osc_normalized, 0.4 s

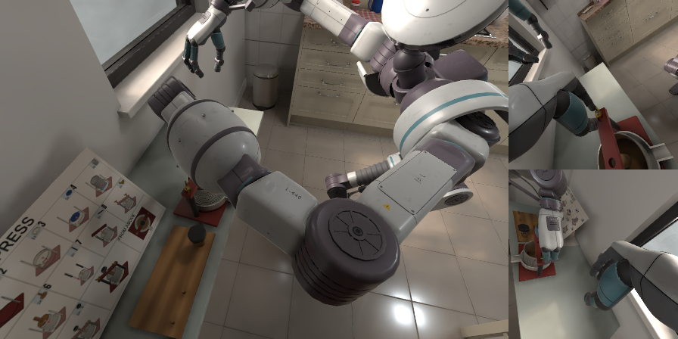R 744 -108 324, 0 1 -100, 86 51 0, 41, tips 21 27 153, 30 89 154, 6 89 154. L 729 84 182, 1 0 -100, 17 99 0, 6, tips 17 -40 152, 23 -80 155, 8 -54 93. Base. Camera 587 641 715, -1 -64 -77, -100 -2 2

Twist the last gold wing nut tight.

[0.000, 0.000, 0.000, 0.000, 0.000, 0.000, 0.30, 0.000, 0.000, 0.000, 0.000, 0.000, 0.000, 0.000, 0.000, 0.000, 0.002, -0.002, 0.000, 0.002, 0.000, -0.009, 0.90, 0.021, 0.015, 0.010, 0.001, 0.006, 0.001, 0.000, 0.000, 0.000, 0.000, 0.000, 0.000]
